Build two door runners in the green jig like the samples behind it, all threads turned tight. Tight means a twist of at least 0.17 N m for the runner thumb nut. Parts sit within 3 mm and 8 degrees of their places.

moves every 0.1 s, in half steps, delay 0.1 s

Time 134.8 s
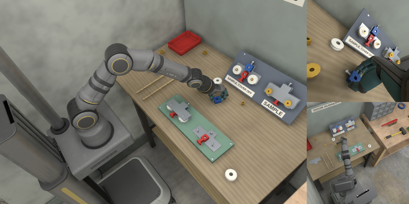C550 R539714420500600500598500521024t513519604i517556605m504557605e450622401

R501434498
R499420491502506501500
R494422476502516501500
R486440450503534503500
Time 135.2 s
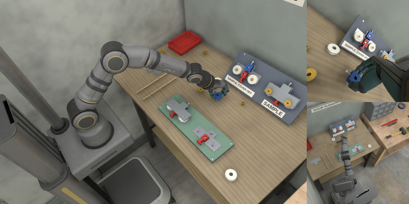C550 R539705420500600500598500520024t513519604i517556605m504557605e447618400

R479464424506554506500
R473484399508572507500
R469494385510584508500
R466498375510588508500
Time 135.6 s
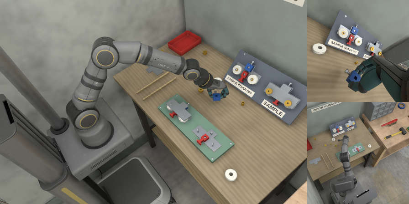C550 R535697409498600504600503494024t513519604i517556605m504557605e441614403

R465498373511590506500e485508535
R465500374511588504500e493512531
R466500381512584502500
R470510400510572502500
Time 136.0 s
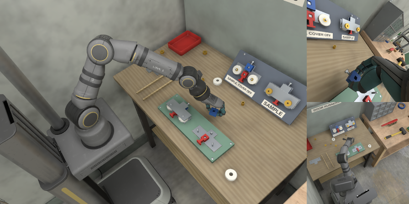C550 R530697389498599512585508447024t513519604i517556605m504557605e438614408

R479528424506554500500
R485540452504536501500
R492544474
R498536489
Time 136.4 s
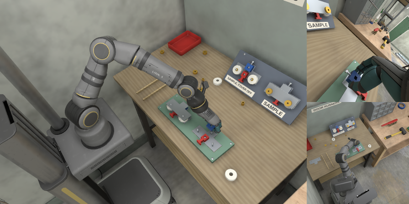C550 R526700375503598517561512422024t513519604i517556605m504557605e440617410

hold
hold
hold
hold
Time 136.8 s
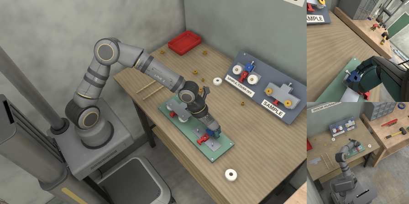C550 R525705374503598517559513420024t513519604i517556605m504557605e442619410

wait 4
R503502499501498498500
R503506499
R503510499
R500510500
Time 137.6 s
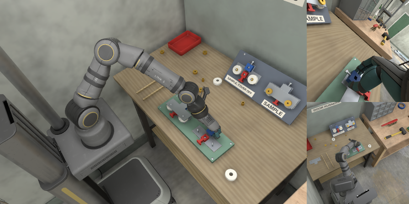C550 R526705374503598517559512420024t513519604i517556605m504557605e442619410

R500508500
R502506501
R502504501
R501502503
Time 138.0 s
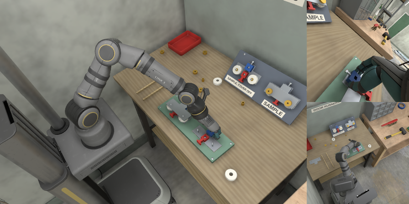C550 R526707374503598517560512421024t513519604i517556605m504557605e443620410

R501502503
R501502504496500501500
R501502504489500502500
R501502504482498502500
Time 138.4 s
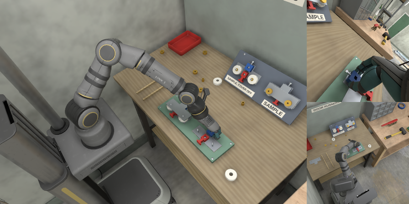C550 R526707374503599516559511420024t513519604i517556605m504557605e443620411

R501504504480498503500
R501506504480500503500
R501508504482500504500
R501510503486500503500
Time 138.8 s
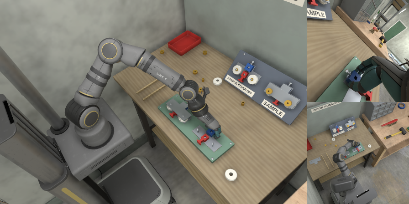C550 R526708374501600505560504420024t513519604i517556605m504557605e442624416

R502512501491500501500
R502510501
hold
hold
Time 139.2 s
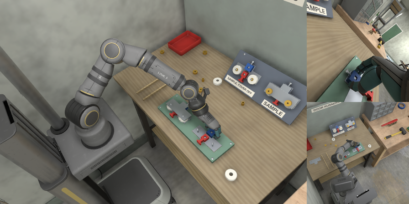C550 R526710374500600500560500420024t513519604i517556605m504557605e443628420

Rt503520494i500487496m499492498
hold
R500502500
Rt501515496i500490497m501494498
Rt500505499i500497499m501498499
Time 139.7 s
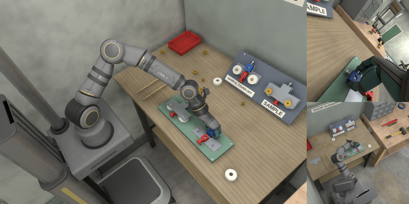C550 R526710374501600500560500420025t513519604i517557605m503556605e443628420

Rt499500500i500501500m500501500
R500500500t500499500i500501500m500502500
Rt500499500i500502500m500502500
R500498500t500498500i500502500m500502500
R500496500t500495500i500506500m500506500
R500486500t500496500i500505500m500506500
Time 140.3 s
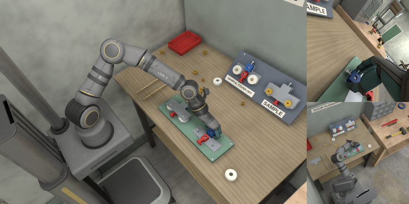C550 R526710375500600500560500420030t513516604i517560605m503560606e443628420

R500472500t500498500
R501450504
R502434513
R501438539500496500500
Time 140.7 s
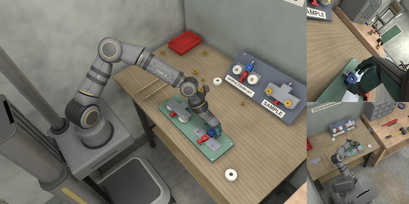C550 R526705375501600500560500420038t513513604i518564605m503565606e441626420

R500454570500494500500
R499474608500490500500
R501488639500488500500
R500496658500486500500
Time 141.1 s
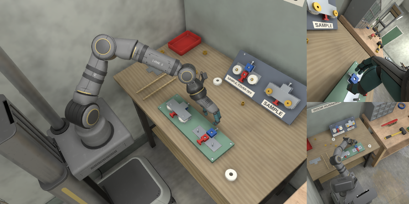C550 R526697387501600500563500422038t513513604i518564605m503565606e436624422

R500500666499484502500t500501500
R499500668499484502500
R498500670500484500500
R499500668502486501500
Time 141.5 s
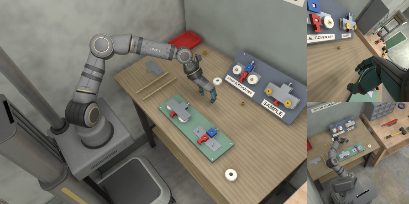C550 R526697414500600500569500428038t513514604i518564605m503565606e430628429

R500502666502486501500
R499508655502486501500
R499516638500486500500
R498538606
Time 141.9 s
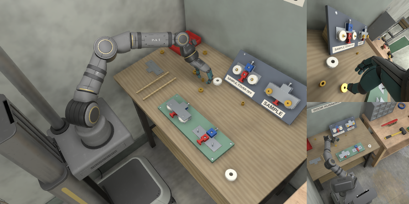C550 R526698442500600500575500434037t513514604i518564605m503565606e430635434

R500558570502492501500
R500562536502496501500
R501550515
R501530504
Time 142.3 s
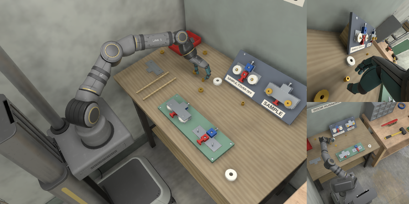C550 R525706453500600500577500437037t513514604i518564605m503565606e433643436

hold
hold
hold
hold
hold
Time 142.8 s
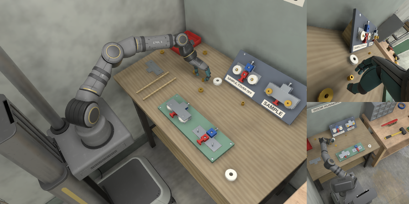C550 R525709454500600500577500437037t513514604i518564605m503565606e433645437

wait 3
R501500496
hold
hold
R501498498
hold
hold
R501504498t500505500i500496500m501494500
R501512498
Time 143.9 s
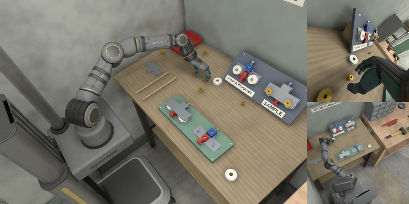C550 R526709453500600500577500437037t513514604i518564605m503565606e433645437

R501520498i500495500m500494500
R501522498t500504500i500496500m500494500
R501520498i500496500m500494500
R500516500t499504500i500496500m500494500e498516506
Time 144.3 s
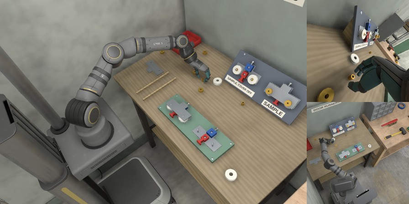C550 R526711453500600500577500437026t513519604i517559605m503558606e433646437

R500510500t499504500i500496500m500494499e498514506
R500506500t500504500i500496500m500494499e499508504
Rt500504500i500496500m500496500
Rt500504500i500496500
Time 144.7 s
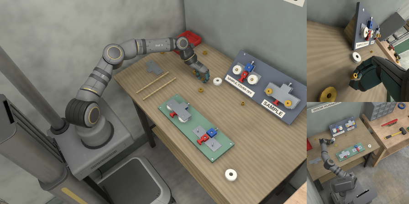C550 R526714453500600500577500437015t513524604i517554605m504550605e433648438

Rt500504500i500495500
Rt500504500
Rt500503499i500498499m500498499
Rt501510497i500494498m500496499
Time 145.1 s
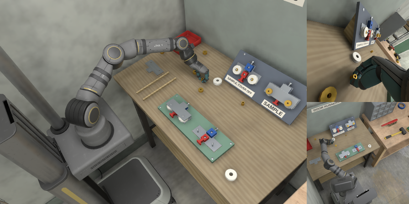C550 R525714453500600500577500437008t513527605i517550606m504548605e433648438

Rt502516494i500490496m500494497
Rt502517493i499489495
Rt503515494i499487495m500496498
Ri499486495
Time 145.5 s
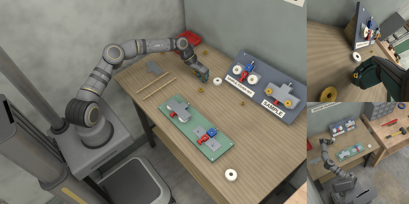C550 R525714453500600500577500437002t512532603i518550605m503543603e433648438

R501492498i499485494
R501480498
R501458498
R501434498
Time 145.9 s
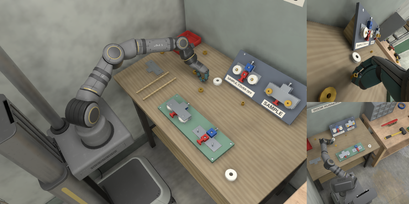C550 R526713453500600500577500437001t511532603i518550605m503541602e433648437

R498420487
R495422466
R488440432t505513495m500500501
R481464395
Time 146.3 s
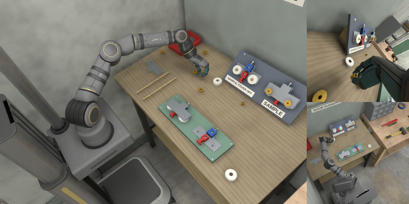C550 R525701452500600500578500437001t511532603i518550605m503541602e432641436

R472482365
R470494342t505512496i499487495
R467498333t505511497i499488496
R466500328t504510497i498489496m500501500
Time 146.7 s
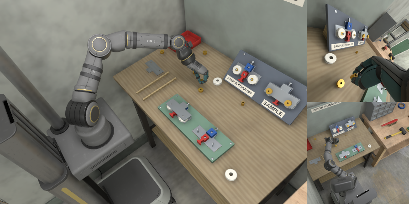C550 R522697432500600501578500437001t512532603i519550605m503541603e425629433

R465502328t504508497i498489496
R465502328t503506498i499491496
R466502335t503505498i500492497
R469500346t502508498i499490497
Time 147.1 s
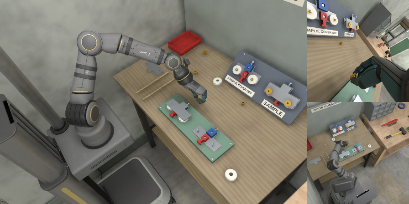C550 R516697404500600501578500437002t514531604i518550605m503542603e422618424

R474504372t503513496i499488496m500499500
R481510406t503516494i499486494m500498499
R489518443t502514495i499487495
R495526473t502510496i499489496m501500500
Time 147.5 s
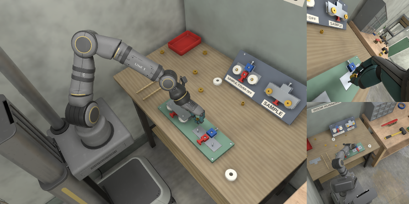C550 R511697381500600501578500437002t514531604i518549606m503541603e424611414

R500524489t502508498i499491497m500501501
R501516498t503507498m500502501
Rt502507498i499491497
Rt502506498i499493497
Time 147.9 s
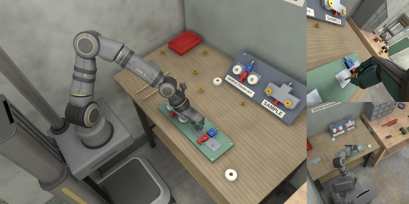C550 R511701378500600500578500437002t514530604i518550606m504541603e426612413

Rt501504499i500494498m500501501
hold
Rt502507498i500492497
hold
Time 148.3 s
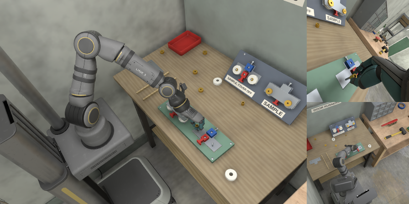C550 R511701378500600500577500437004t514529604i518549605m504543604e426612414

Rm500499500
Rt501507498i499493498
hold
hold
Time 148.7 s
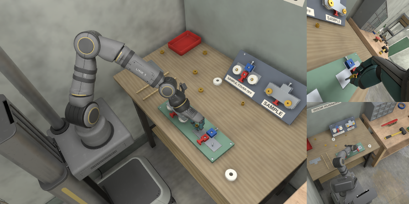C550 R511701378500600500577500437004t514529604i518549605m504542605e426612414

R503500499498500499500t501505499i500495498m500501500
R505502498496500499500t501504499i500496499
R506506496494500500500t500503499
R505510498i500497499m500501500
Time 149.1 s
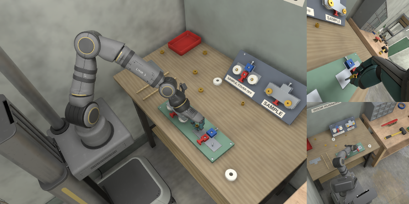C550 R511701378500600499577499437004t513529605i518549605m504543605e427612414

R503512499t500502499
R501514498t501503499
R501514498t501506499i499495499m500499500
R501514498t502511497i499492497m500498499
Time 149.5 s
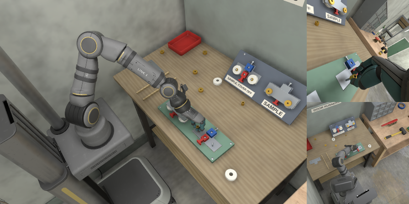C550 R511703378500600497578498437005t513528604i518549605m504544605e428614416

R500514500t502514495i499490496m500497498
R500514500t502511497i499491497m500498499
R500514500t502508498i499493498m500500501
R501514498t502507498m500501501
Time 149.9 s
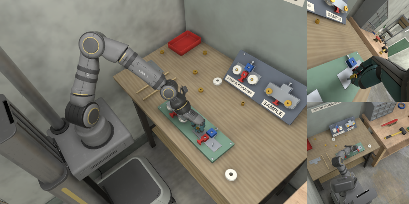C550 R511706378500600497578498437002t512530604i518549606m504541603e429615416

R503514499t502505499i500494498
R502514501t501504499i500495498m500501500
R502514501t501503499
R500514500t501503500i500496499m500501501
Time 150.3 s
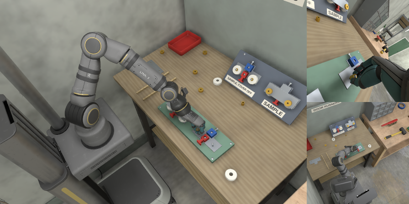C550 R511708377500600497577498437004t513529605i518549606m503542604e430616416

R500512500t501502499i500497499
R500508500
Rt501502499m500501500
hold
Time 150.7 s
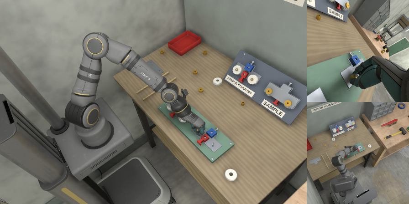C550 R511710377500600497577498437005t513528605i518549606m503543605e431616417

Rt501505499i500496499m500500499
Rt501508498i499494498m500498499
hold
Rt500502499i500498499m500500501
R501500498t500498500i500501500m500502501
R501498498t500497500i500501500m500503500
Rt500497500i500502500m500503500
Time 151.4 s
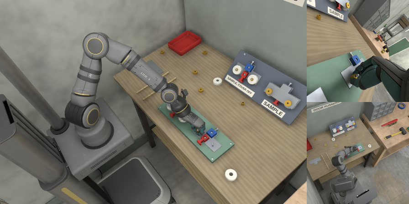C550 R511710377500600497577498437006t512528604i518550606m503544605e431616417

R502496501t501497500i500503500m500504500
R502494501t501495500i500506500m500508500
R502486501t500490500i500510500m500515500
R501472498t500493500i500508500
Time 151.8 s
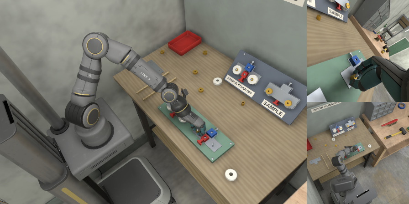C550 R511710378500600497577498437016t513523604i518555606m503551605e431616417

R501454498
R500440500
R500440500
R500450500
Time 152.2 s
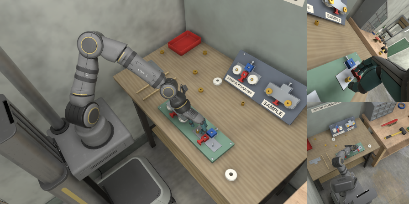C550 R511702377500600497578498437031t513518604i518561606m503561605e428614416

R500468500
hold
hold
hold
